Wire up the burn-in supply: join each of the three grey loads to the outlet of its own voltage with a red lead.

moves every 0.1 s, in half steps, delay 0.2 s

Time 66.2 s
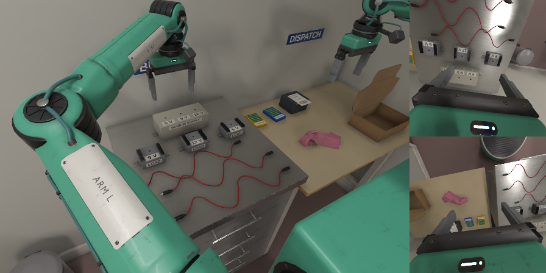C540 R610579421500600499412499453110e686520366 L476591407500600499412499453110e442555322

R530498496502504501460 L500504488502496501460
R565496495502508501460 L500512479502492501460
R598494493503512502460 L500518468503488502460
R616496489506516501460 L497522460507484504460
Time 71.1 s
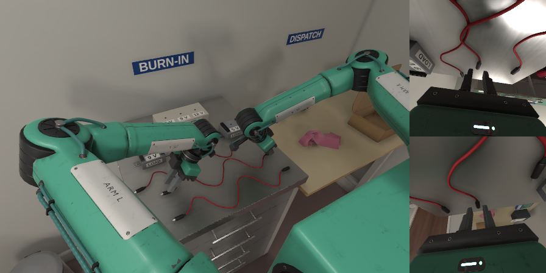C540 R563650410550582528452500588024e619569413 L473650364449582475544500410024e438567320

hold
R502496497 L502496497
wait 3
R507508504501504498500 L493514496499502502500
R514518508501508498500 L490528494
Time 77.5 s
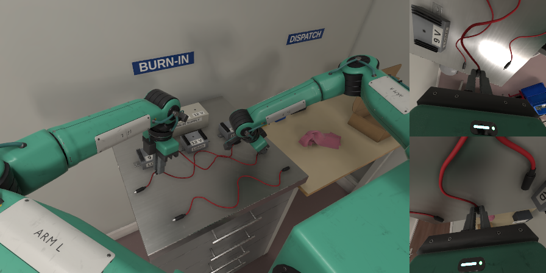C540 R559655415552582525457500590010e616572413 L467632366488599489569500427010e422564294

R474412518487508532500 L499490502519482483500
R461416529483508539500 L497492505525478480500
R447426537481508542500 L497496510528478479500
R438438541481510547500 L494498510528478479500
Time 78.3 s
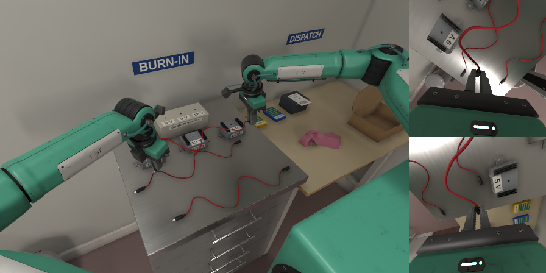C540 R541626427506600502466500594010e630566412 L465630370512597521587500450010e414571274

R424482542487510548500e492530502 L490502517532478488500
R422488541486510550500 L488506521531478490500e495520468
R419494539488510551500 L489506524531478490500e495516472
R418502537489510549500 L489506528533478491500
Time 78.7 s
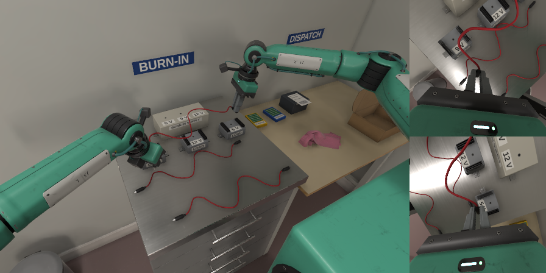C540 R525620437471595492474500596010e630572413 L463632374516588545594500465010e413577265

R417510534489510549500 L485510531533476493500
R413516529491510550500 L483510534533476493500
R417524522493510546500 L482514536531478494500
R427528512495508538500 L483514534527482497500
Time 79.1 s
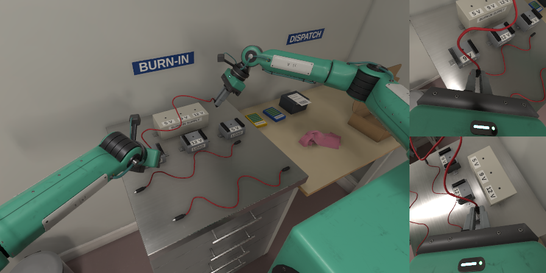C540 R507621445438577487480501598010e625585413 L460634381512574567598500483010e412582260

R444526506497506530500 L485510531522486498500
R461522496499502518500 L487508523516490500500
R477516496501502507500 L494504515511494501500
R490506494 L499500506
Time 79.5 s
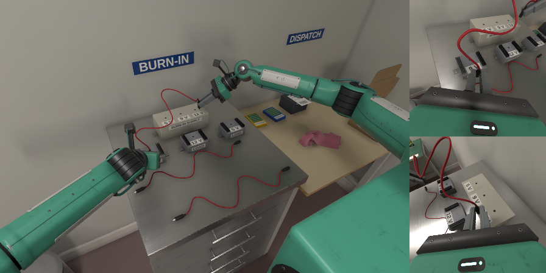C540 R491627449419558488485500599010e619597411 L456637389504559581600500496010e413590261

hold
hold
hold
hold
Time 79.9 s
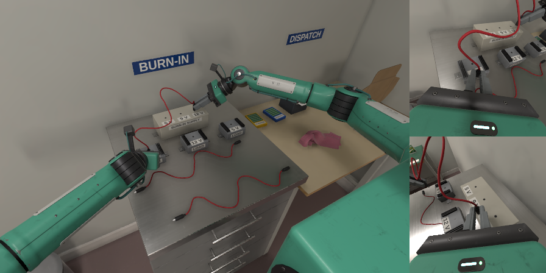C540 R490628448419557488486500599010e618598411 L455637389503557582600500497010e413591261

R501498498
R499498497 L502498501
R480502503 L496502520
R457504508 L489508544e505500544
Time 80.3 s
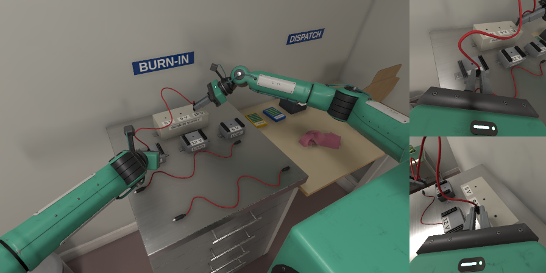C540 R490628448419557488486500599010e617598411 L455637390503557582600500497010e413591261

R441508511 L484516557e508504555
R441508511500500500500 L484522557500498500500e510508556
R458508506 L491520541
R478508502 L496512523
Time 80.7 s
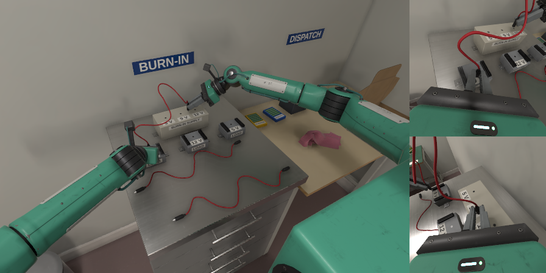C540 R478630451419557488485501599010e603598409 L452641401503558582600500497010e415592271

R494512499 L501512507
R501514498 L504514500
R503518499501500498500 L503520499
R503522499 L501524498497500501500
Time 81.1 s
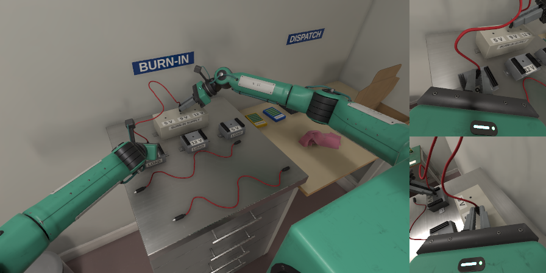C540 R475632451419557488486500599010e599599408 L451644404502557582600500497010e416594274

R501528498499500497500 L500534500494500499500
R501538498498500495500 L501536503494500499500
R500536496 L502530501
hold
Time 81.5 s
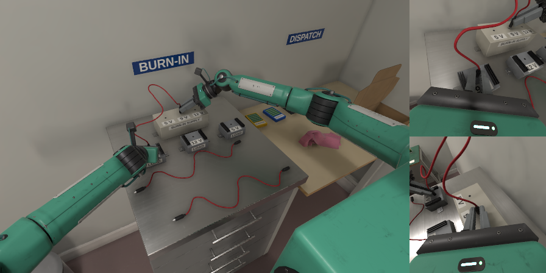C540 R475634452418557489486499599010e598601407 L451647404502557582600500497010e416596274

hold
hold
hold
R499510497498498495500 L500512500494500499500
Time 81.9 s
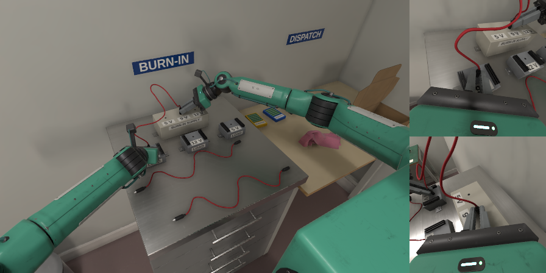C540 R475635452418557489486499599010e598601407 L451647404502556583600500497010e416597274

R499496497497498496500 L500498500496500500500
R501494498498498499500 L500494500
L500494500500500500500
hold
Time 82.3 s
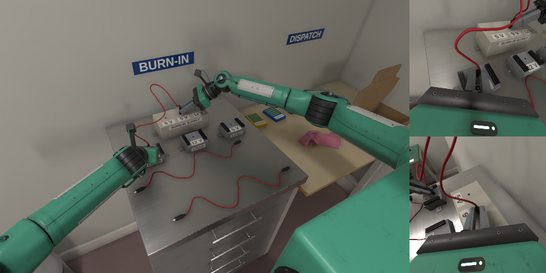C540 R475635452419558488485501599010e598601407 L451647404503558582600500497010e416596274

hold
hold
hold
hold
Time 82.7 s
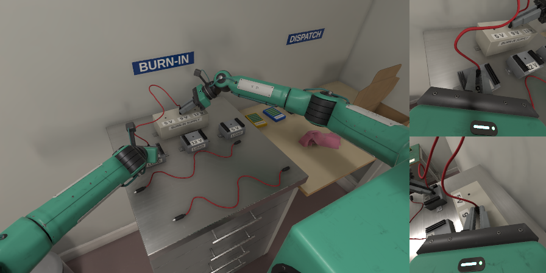C540 R475635452419558488485501599010e598600407 L451647404503558582600499497010e416596274

R504496497500500500500
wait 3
R502496497500500500513 L500494500502500501514
hold
R504498497 L501496498
hold
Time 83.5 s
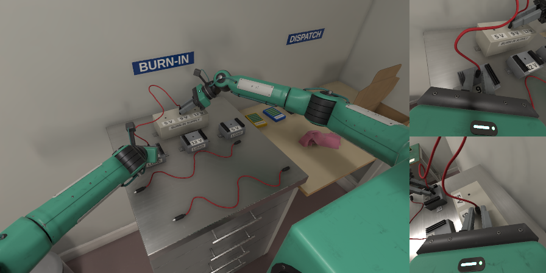C540 R474635451419558487485501599023e598600407 L451646404503557582600500497024e416595274

R507498499 L502498497
R522484501 L503484479497500501500
R545466502502498497500 L501468457493502501500
R570446489506494481500 L503458442480512503500
